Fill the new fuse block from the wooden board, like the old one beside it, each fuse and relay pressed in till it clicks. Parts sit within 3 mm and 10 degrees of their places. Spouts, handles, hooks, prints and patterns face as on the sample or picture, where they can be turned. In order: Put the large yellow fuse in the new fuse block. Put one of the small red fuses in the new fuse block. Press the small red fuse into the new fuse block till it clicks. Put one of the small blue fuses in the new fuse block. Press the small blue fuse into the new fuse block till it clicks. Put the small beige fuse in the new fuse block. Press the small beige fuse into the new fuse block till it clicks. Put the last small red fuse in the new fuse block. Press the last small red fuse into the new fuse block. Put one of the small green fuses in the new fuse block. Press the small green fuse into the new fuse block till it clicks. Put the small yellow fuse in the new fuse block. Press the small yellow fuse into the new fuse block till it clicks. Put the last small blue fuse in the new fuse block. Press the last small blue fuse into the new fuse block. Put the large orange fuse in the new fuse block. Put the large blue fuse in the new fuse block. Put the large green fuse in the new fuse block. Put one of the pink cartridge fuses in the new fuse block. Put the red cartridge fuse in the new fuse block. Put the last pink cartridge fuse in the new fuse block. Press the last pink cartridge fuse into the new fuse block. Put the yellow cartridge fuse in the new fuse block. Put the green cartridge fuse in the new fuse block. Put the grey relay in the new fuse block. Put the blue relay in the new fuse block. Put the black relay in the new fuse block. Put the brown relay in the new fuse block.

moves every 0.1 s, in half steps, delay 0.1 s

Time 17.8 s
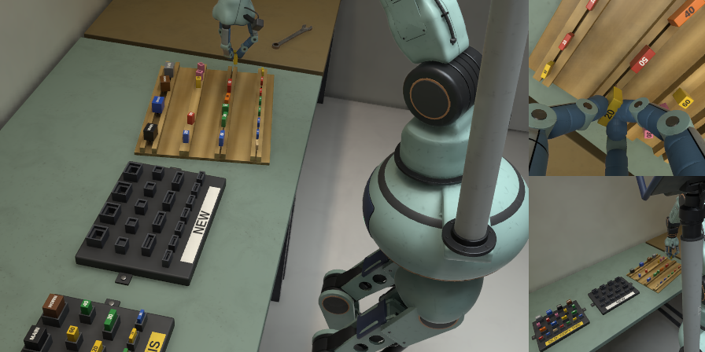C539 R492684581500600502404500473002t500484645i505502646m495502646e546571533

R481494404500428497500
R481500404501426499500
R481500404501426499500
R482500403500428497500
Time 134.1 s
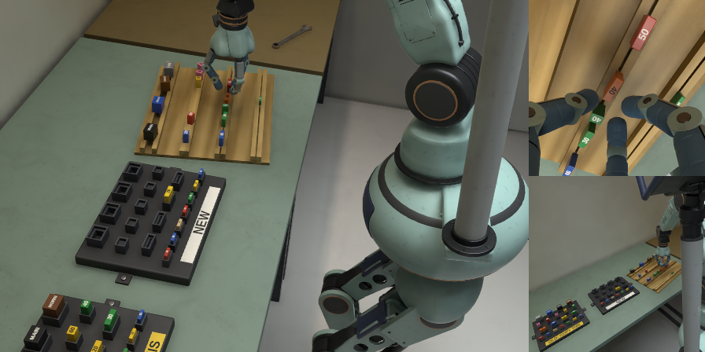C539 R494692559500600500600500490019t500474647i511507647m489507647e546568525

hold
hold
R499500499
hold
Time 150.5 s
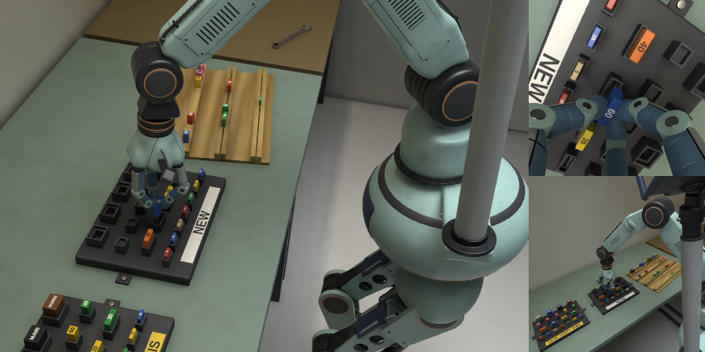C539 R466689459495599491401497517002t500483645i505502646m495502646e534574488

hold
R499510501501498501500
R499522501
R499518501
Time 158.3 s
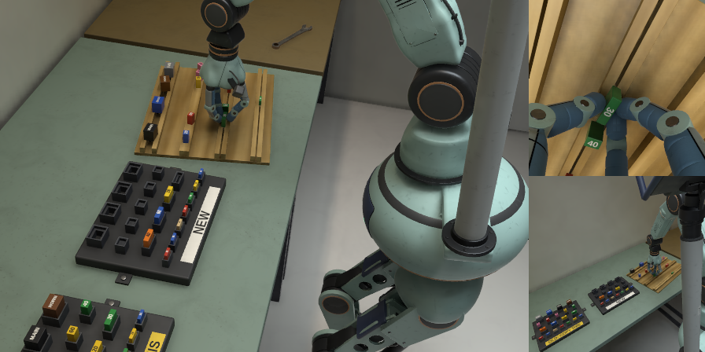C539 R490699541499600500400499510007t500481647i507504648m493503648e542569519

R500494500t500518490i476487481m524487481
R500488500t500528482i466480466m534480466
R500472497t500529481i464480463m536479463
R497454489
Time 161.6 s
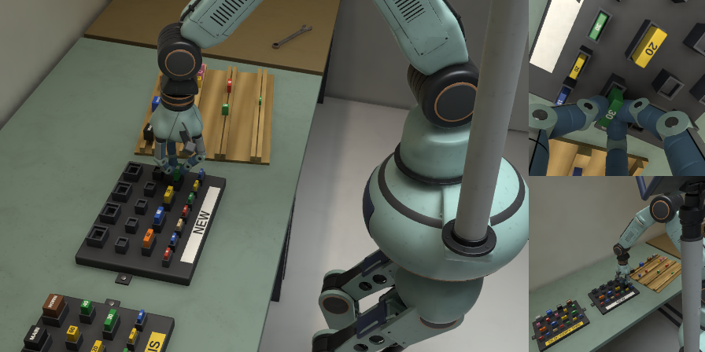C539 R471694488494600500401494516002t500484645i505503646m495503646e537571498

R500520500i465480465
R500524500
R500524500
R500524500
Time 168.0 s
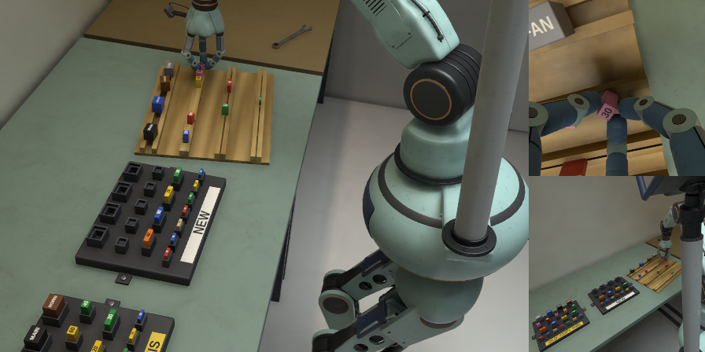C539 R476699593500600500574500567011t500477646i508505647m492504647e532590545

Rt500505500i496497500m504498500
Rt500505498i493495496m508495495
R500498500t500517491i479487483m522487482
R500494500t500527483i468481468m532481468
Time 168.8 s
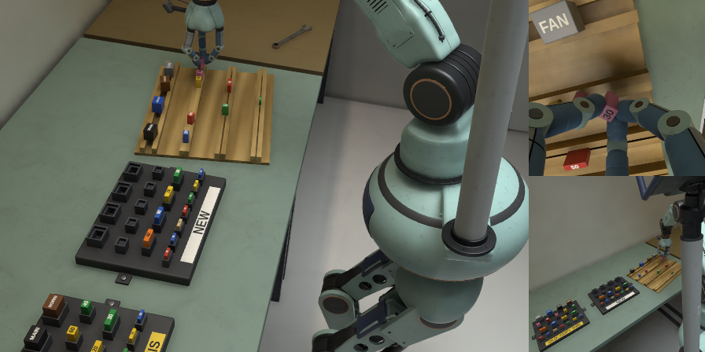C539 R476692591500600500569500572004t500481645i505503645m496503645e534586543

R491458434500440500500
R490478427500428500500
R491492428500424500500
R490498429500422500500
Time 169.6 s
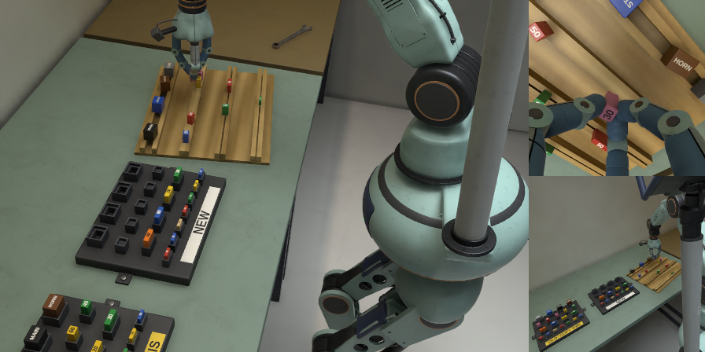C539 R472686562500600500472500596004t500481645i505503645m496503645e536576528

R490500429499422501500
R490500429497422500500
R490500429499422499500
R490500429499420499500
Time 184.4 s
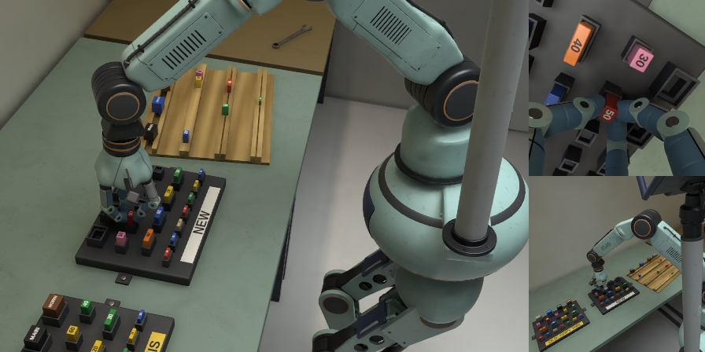C539 R454696456498600499402498518004t500481645i505503646m495503646e524586482

hold
hold
R500512500
R500506500
R500502500
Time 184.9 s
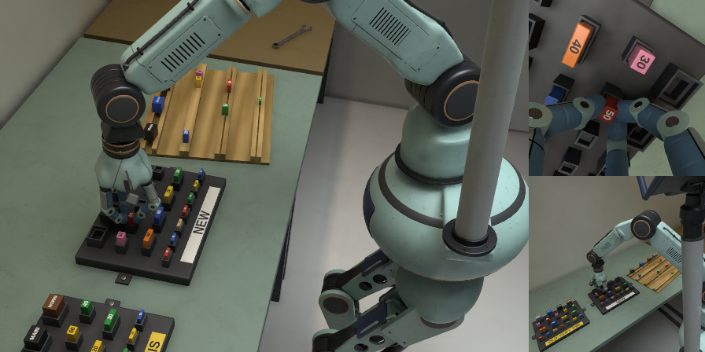C539 R454696456498600499402498518004t500481645i505503646m495503646e523586482

R500498500
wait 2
Rt500494498i497498496m503498496
Rt500486498i507504501m493504501
Rt500488497
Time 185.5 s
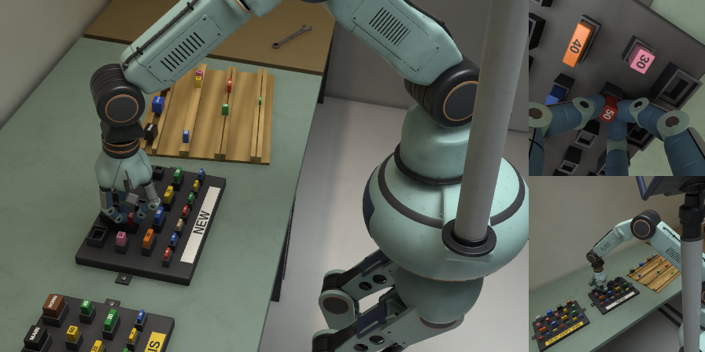C539 R454696456498600499402498518005t500480645i505503646m495503646e524586482

Rt500484498
Rt500495502
Rt500500504
Rt500504504
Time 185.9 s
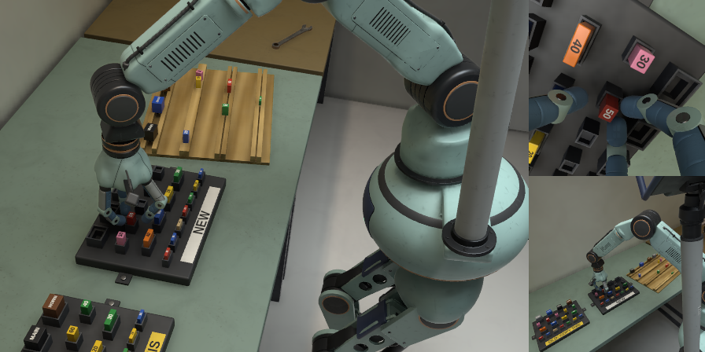C539 R454696456498600499402498518026t500464642i511506647m489506647e524586482

hold
hold
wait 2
R500494500
R500486500
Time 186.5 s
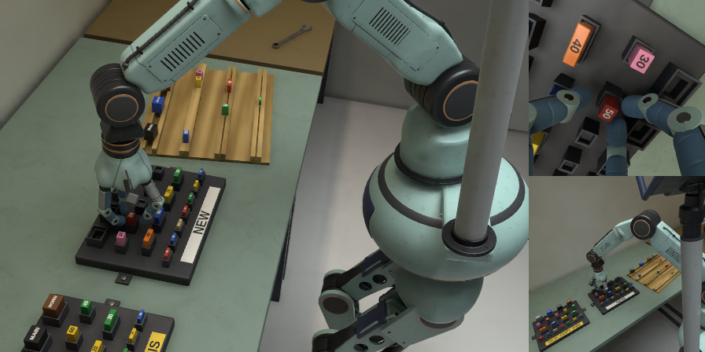C539 R454696456498600499402498518024t500468646i512507647m488507647e524586482

R502466504
R502450516
R507454548
R512472583500502500500
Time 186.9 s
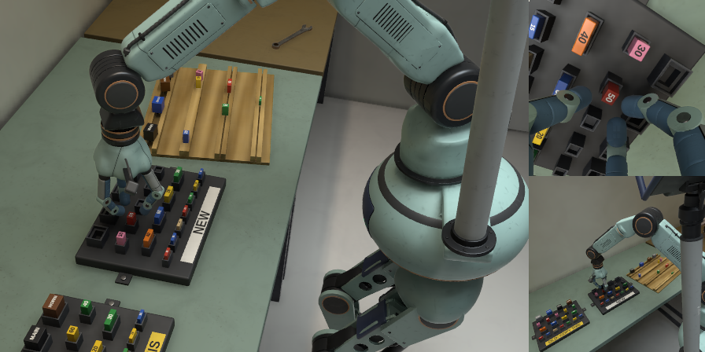C539 R455688458498600499402498518024t500468646i512507647m488507647e528580486

R514486602500506500500
R515494606500506500500
R515500603501506499500
R515500606501506499500
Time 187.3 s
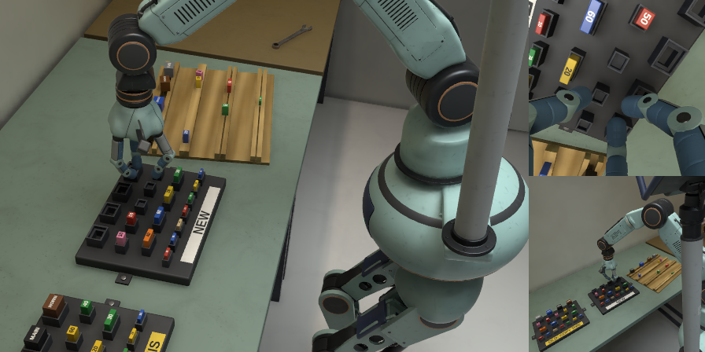C539 R458685481498600499402498522024t500468646i512507647m488507647e532575496

R515500606501506499500
R515500606501506499500
R516500604501506499500
R515500606500506500500
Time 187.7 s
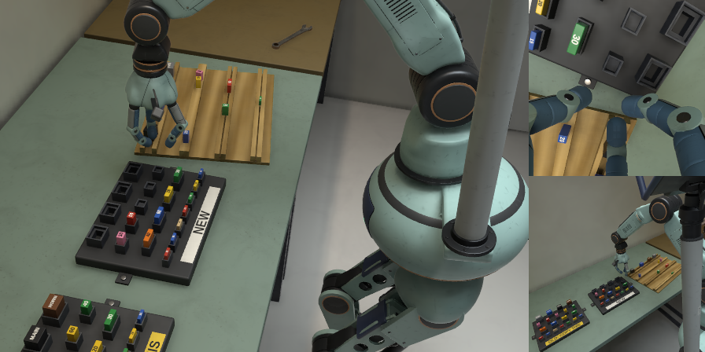C539 R461685504499600499403499526024t500468646i512507647m488507647e534573505

R515500606500506500500
R514500604501506499500
R515500606503506500500
R514500604503506500500
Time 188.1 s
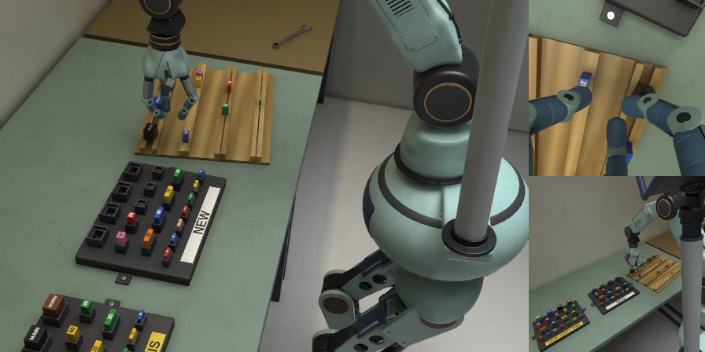C539 R464685528499600499405499530024t500468646i512507647m488507647e535573514

R515500603501506499500
R514500604500506500500
R515500606500506500500
R515500606503506500500
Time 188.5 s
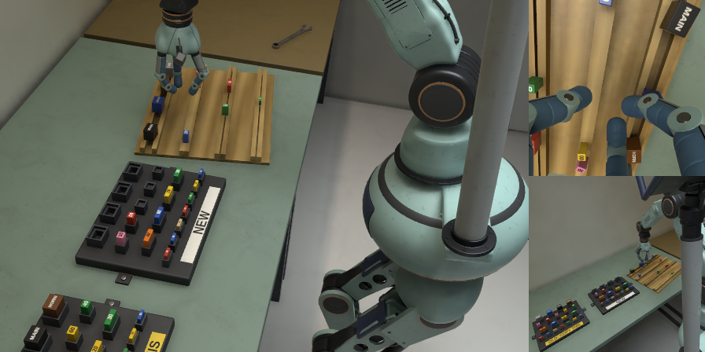C539 R467685551499600499406499535024t500468646i512507647m488507647e535576524

R515502603503506500500
R515502603501506499500
R513512596501506499500
R510524585
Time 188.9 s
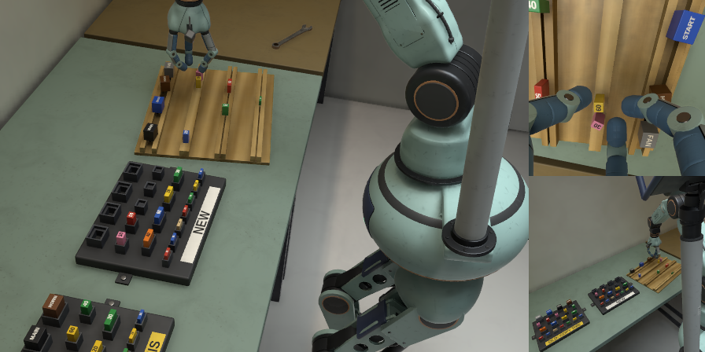C539 R470685574500600500408500539024t500468646i512507647m488507647e534581534

R507534554501502501500
R503540525
R500528508
R500514500
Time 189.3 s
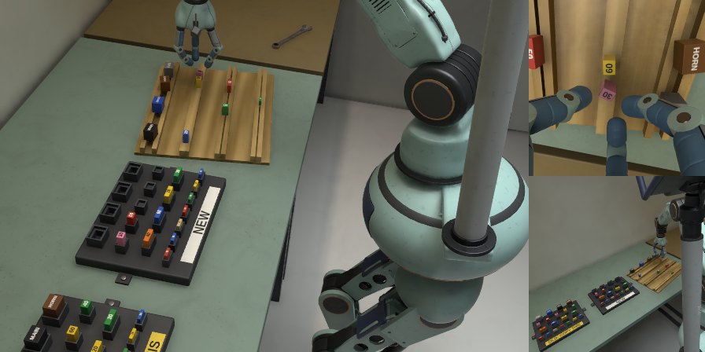C539 R472693584499600500409499540024t500468646i512507647m488507647e532586540

hold
hold
hold
R500506500500498500500
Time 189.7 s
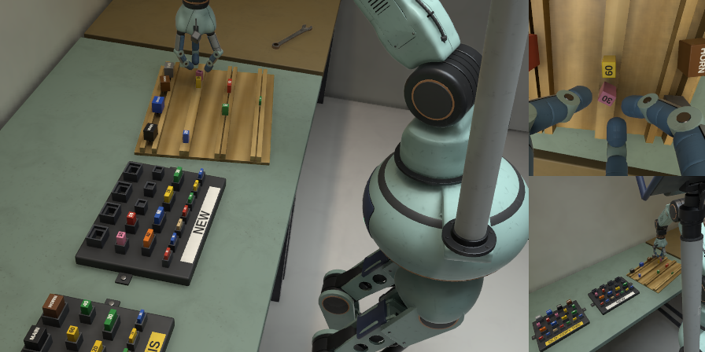C539 R472694584499600500408499540024t500468646i512507647m488507647e532586540

R500514500500496500500
R500522500
R500524500500498500500
R500518500
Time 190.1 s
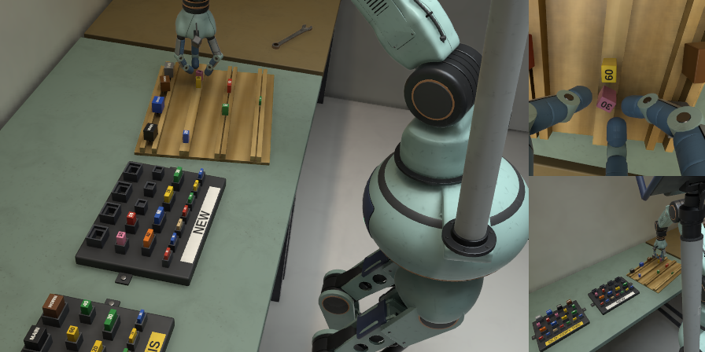C539 R471698584499600500408499538024t500468646i512507647m488507647e531588540

R500510500
hold
R500502500
hold
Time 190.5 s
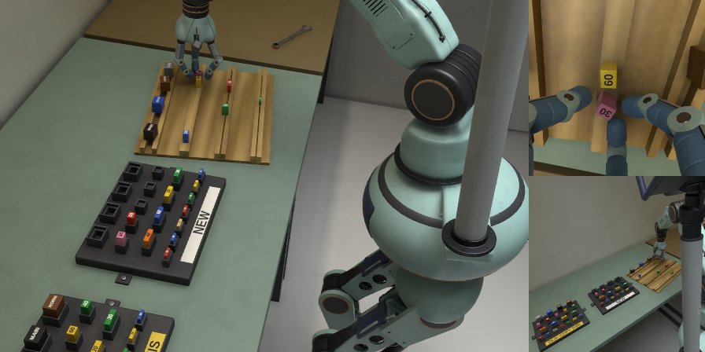C539 R471699584499600500408499538024t500468646i512507647m488507647e530588541

hold
Rt500505500i495498500m505497500
hold
Rt500505500i495497500
Rt500505500i495497499m505497499
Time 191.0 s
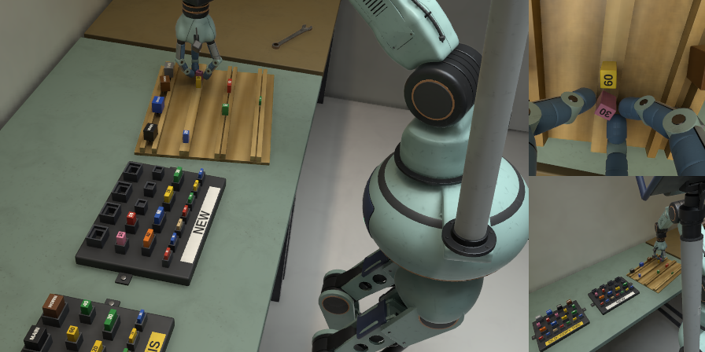C539 R471699584499600500408499538015t500472646i508505647m492504647e530589541

Rt500505500i496497500m504498500
Rt500505500
Rt500505498i492496495m508496495
R500498500t500517492i478488483m522488483
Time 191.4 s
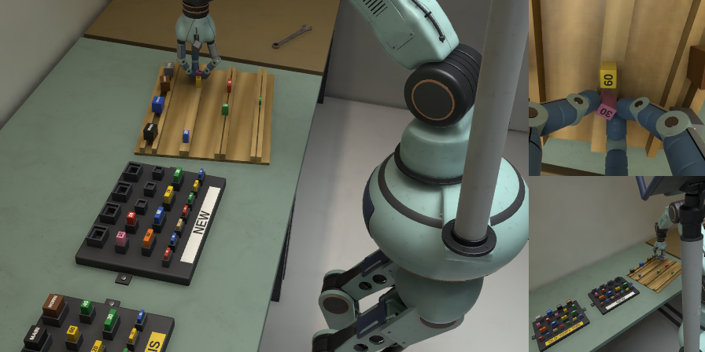C539 R471699584499600500408499538010t500476647i507504648m493503648e530589541

R500494500t500527485i467481468m533481468
R500488497t500530483i465480464m535481464
R498468490500496500500m535481464
R498450479500490500500m535481465
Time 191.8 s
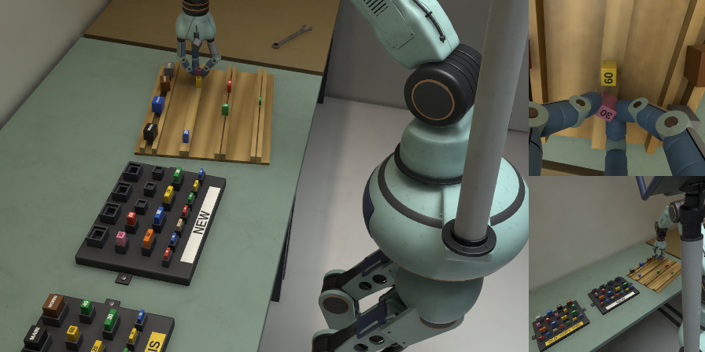C539 R471697584499600500407499538006t500478645i505502646m495502646e531588540

R495448451500476500500
R490458421499464499500
R487476401499456499500
R486492396499454499500
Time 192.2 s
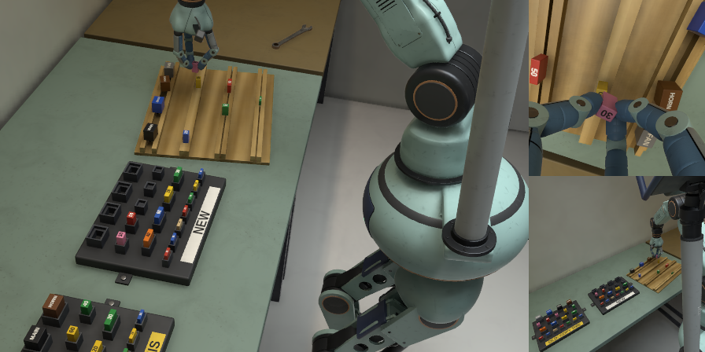C539 R470687571499600500402499518006t500478645i505502646m495502646e534581533

R488500394500452500500
R488500394500452500500
R486500396497452500500
R488500394497450500500
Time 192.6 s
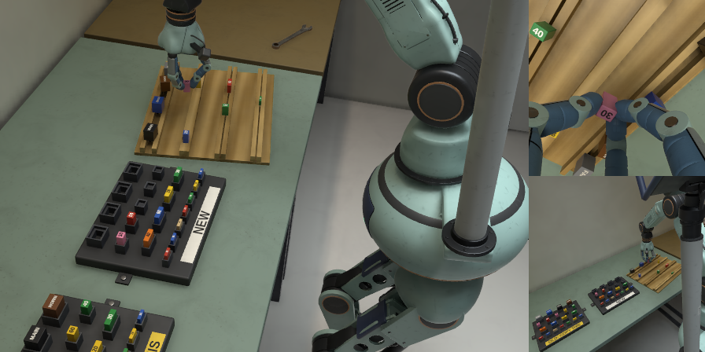C539 R467687545499600500403499477006t500478645i505502646m495502646e535575520

R488500394497450500500
R488500394497452500500
R488500397499452501500
R486500398499452501500
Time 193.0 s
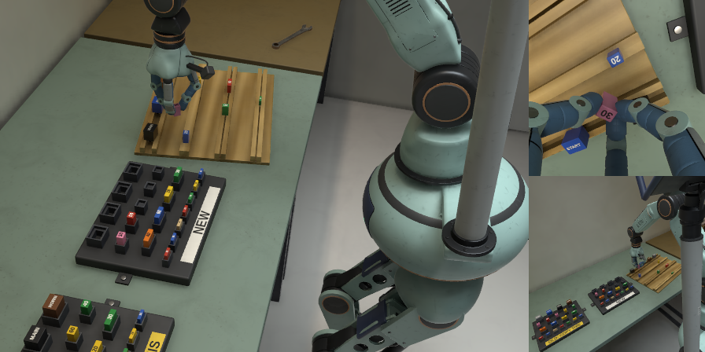C539 R464687521499600499418499442006t500478645i505502646m495502646e535573511

R486500396497452500500
R486500396497452500500
R486500396499452501500
R488500397499452501500
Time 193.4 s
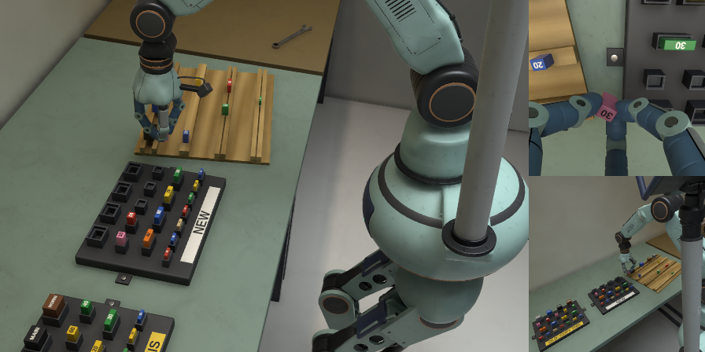C539 R462686501500600498441498419006t500478645i505502646m495502646e534573504

R488500397499452501500
R486502396499454501500
R487506401497462500500
R488512408497470500500
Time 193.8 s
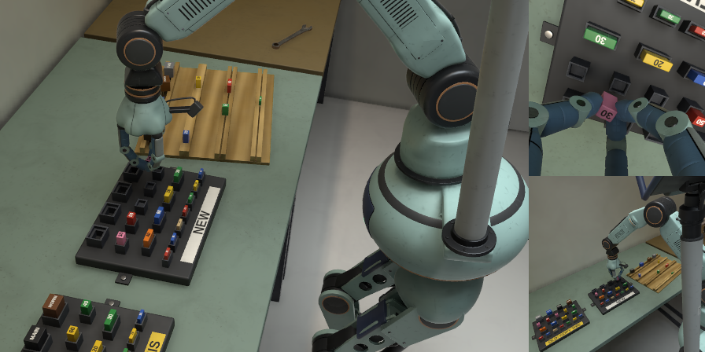C539 R459687475500600498476498403006t500478645i505502646m495502646e530577493

R491522434500484500500
R495528462500494500500
R498522484
R500512497
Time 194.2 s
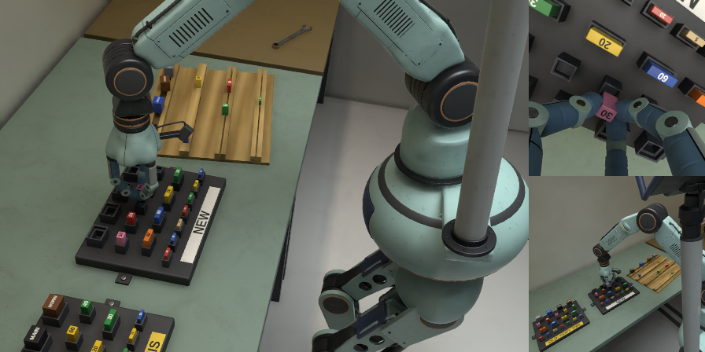C539 R458692465500600498484498401006t500478645i505502646m495502646e527580488

R501504501499500501500
hold
R500500500
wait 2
R499506499501500499500
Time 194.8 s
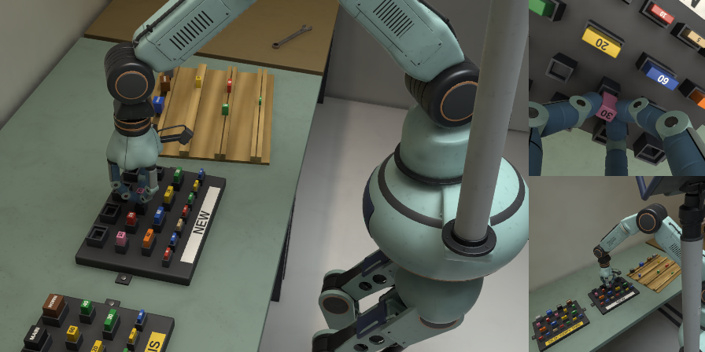C539 R458693465499600497484497401006t500478645i505502646m495502646e527581488

R497510500
R497512500
R500512500
R500514500
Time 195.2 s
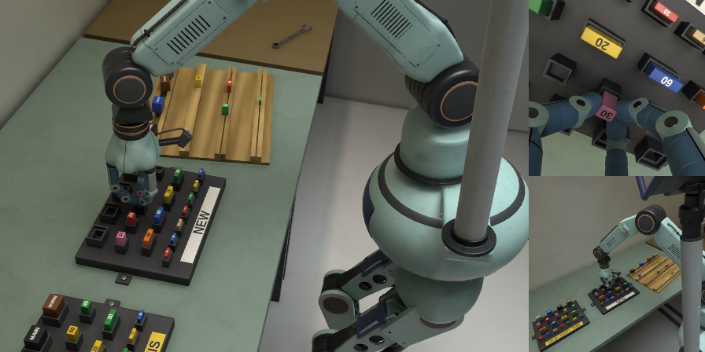C539 R458695465500600498484498401005t500478645i505502646m496502646e526582487

R500520500
R500524500
R501526499
hold
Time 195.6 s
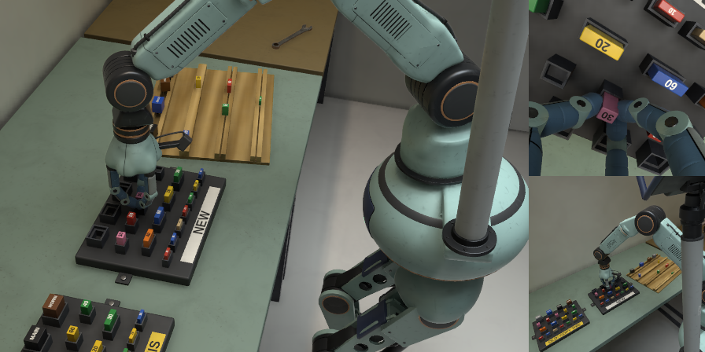C539 R457696465500600498484498401005t500479645i505502646m495502646e525583487

hold
R503516500
R503508500
R501504499
R501502499
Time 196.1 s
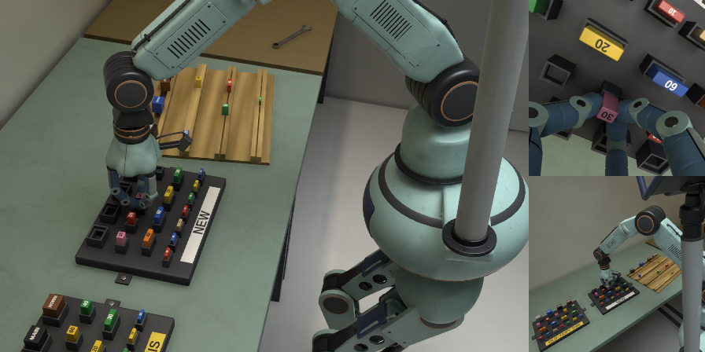C539 R457696465500600498484498401005t500479645i505502646m495502646e525583487

R501500499
hold
hold
Rt500492500i496498496m504498496
Rt500484499i507505501m493504501
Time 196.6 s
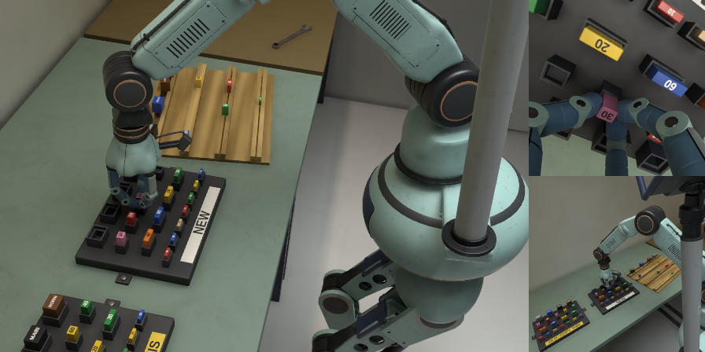C539 R457696465500600498484498401006t500478645i505502646m495502646e525583487

hold
Rt500487499i506504501m495504501
Rt500500502
Rt500505502
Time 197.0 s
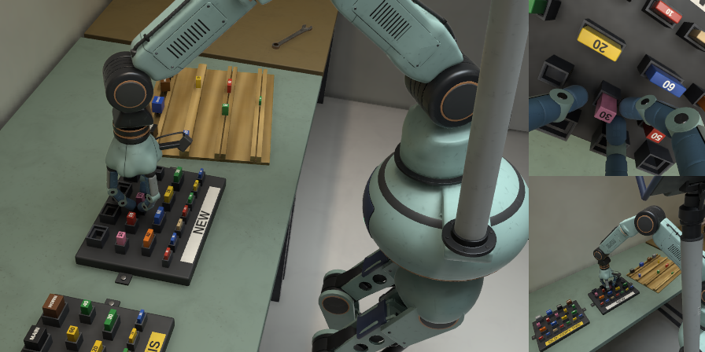C539 R458696465500600498484498401026t500462644i511507646m489506647e525583487

hold
hold
hold
hold
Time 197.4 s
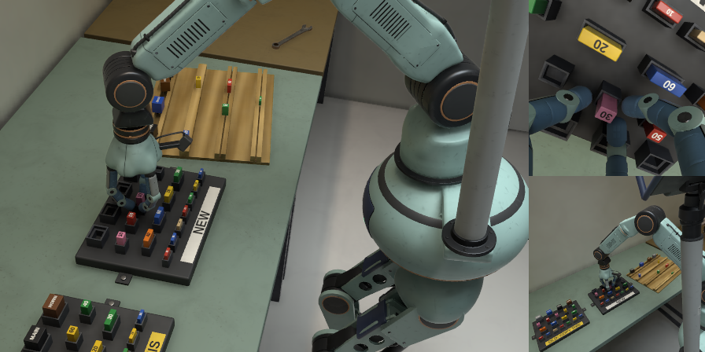C539 R458696465500600498484498401024t500468646i512507646m489506647e525583487

R501478501503500500500t500510501i497498500m502499500
R501460501504502501500t500511501
R502466507t500512500
R505486513t500513500
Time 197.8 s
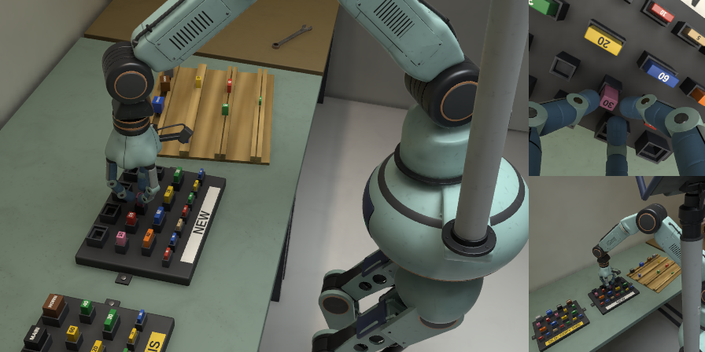C539 R458691465499600500483500401015t500477647i510505647m490506647e527581487

R503496511t500504499i496498498m505497498
R503500508t500512494i484491490m516491490
R502502504t500503499i498499499m503499499
R500506503t500513495i487493492m513493492
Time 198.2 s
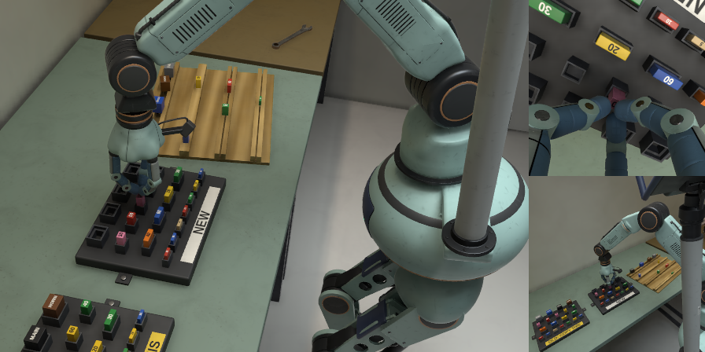C539 R459690468499600500483500401000t500488644i506501644m494501645e528579489

R500514500t500513494i483492488m517492488
R500522500t500499501i501502500m499502500
R500522500t500498501i500501500m500501500
R500524500t500499503i505504503m495504503
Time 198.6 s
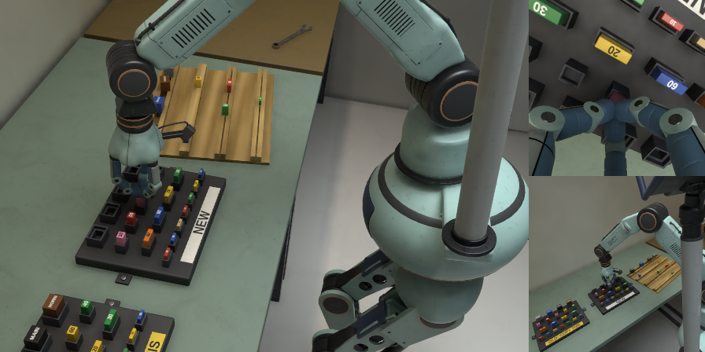C539 R458692468499600500483500401000t500490645i506502644m494502644e527580488

R500522500t500500501i500501501m500501501
Rt500501499
R500508500t500503497i497500499m503500499
R499496501
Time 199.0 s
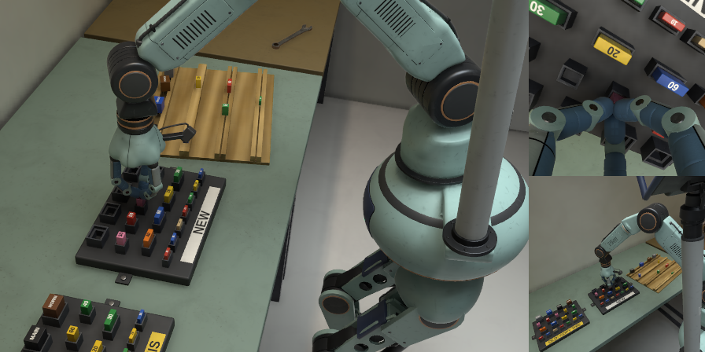C539 R459693468499600500483499401000t500489645i506501643m494501644e527580488

R499490501t500504498i496499499m504499499
R500486500t500504498i494498498m505498498
Rt500505498i492498497m507498497
Rt500505498i491497496m508497496
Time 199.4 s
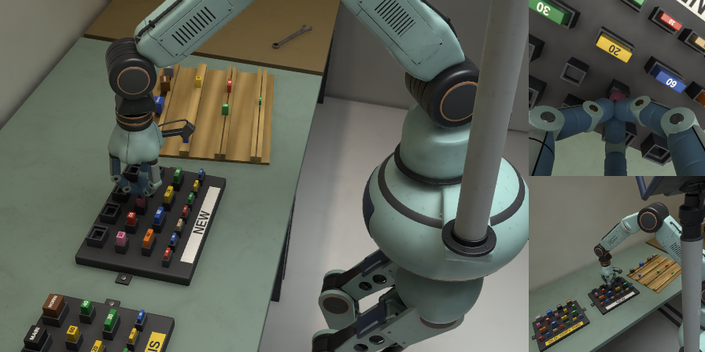C539 R458691468499600500483500401000t500489645i506502644m494502644e528580488

Rt500506497i491497495m509496495
Rt500507496i490496494m510496494
Rt500489501i506505502m494505502
Rt500484501
Rt500483501
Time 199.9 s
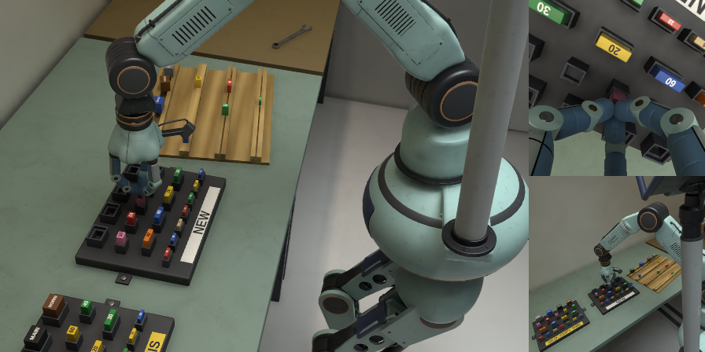C539 R458691468499600500483500401004t500486645i507503645m492503645e528579488

Rt500486501
hold
hold
hold
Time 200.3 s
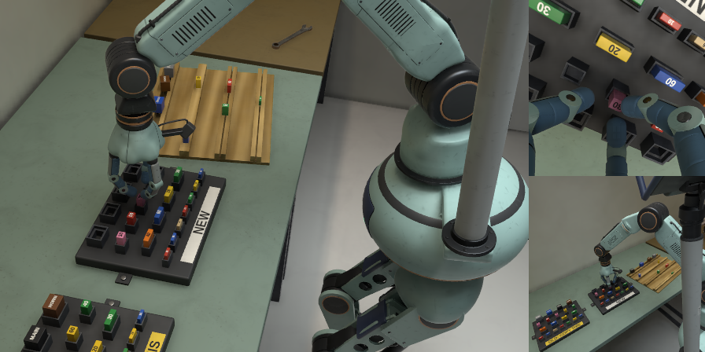C539 R458691468500600500483500401023t500468646i512506646m488506646e528579488

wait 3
R502496504
R503490511
R504486534500504500500
R507488559500512500500
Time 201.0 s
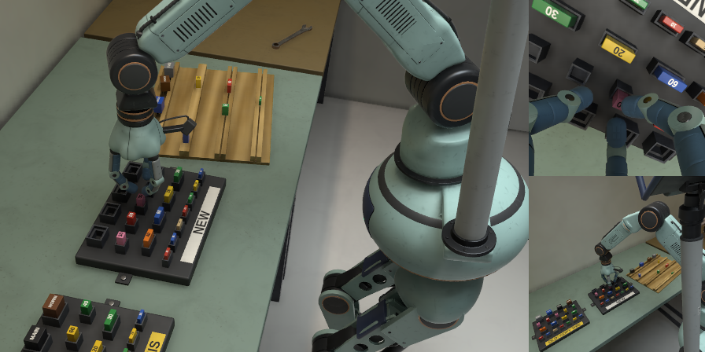C539 R459689470499600500483500402023t500468646i512506646m488506646e529579489

R512492583500524500500
R514496602500536500500
R514498610500542500500
R515500609500542500500
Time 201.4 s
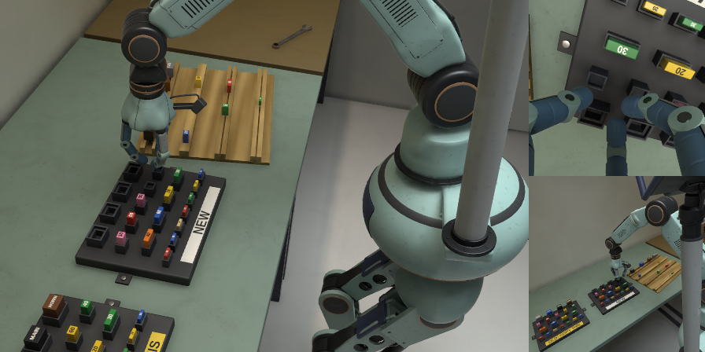C539 R461688489499600499462499407023t500468646i512506646m488506646e532575497

R514500607501542499500
R514500610501542499500
R515500609503542500500
R515500609501544501500
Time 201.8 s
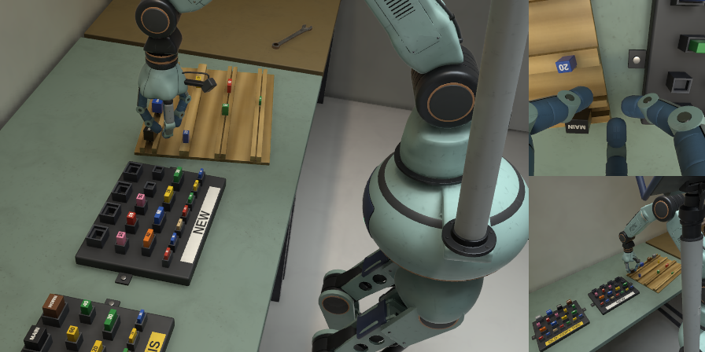C539 R464688514499600499435499424023t500468646i512506646m488506646e534573506

R514500607500542500500
R514500607501542499500
R514500610501542499500
R514500610500542500500
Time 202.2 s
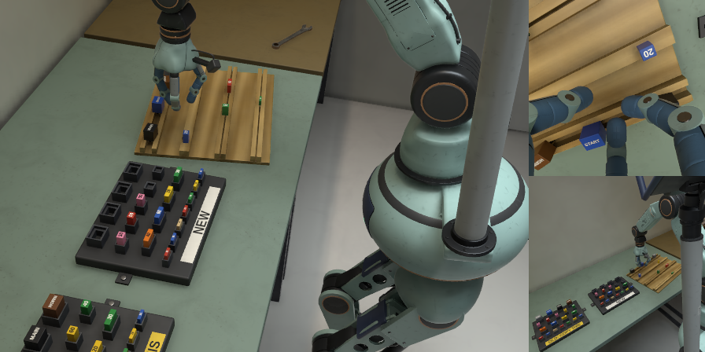C539 R467688541499600500412499453023t500468646i512506646m488506646e535574518

R515500609500544500500
R515500609503542500500
R512506606503538500500
R512512595501530499500
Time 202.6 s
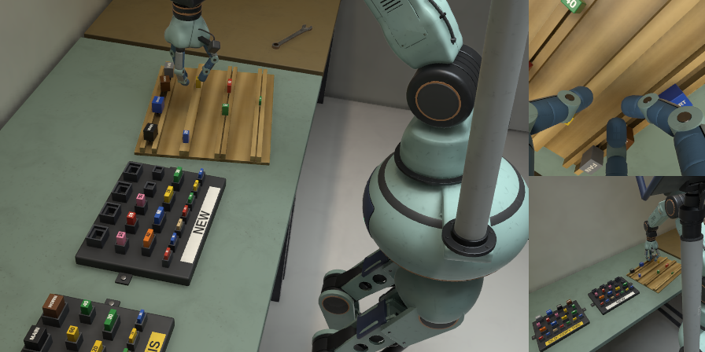C539 R470688565499600500401499483023t500468646i512506646m488506646e534578529

R509520569500518500500
R505526544501508501500
R503522523
R500514506
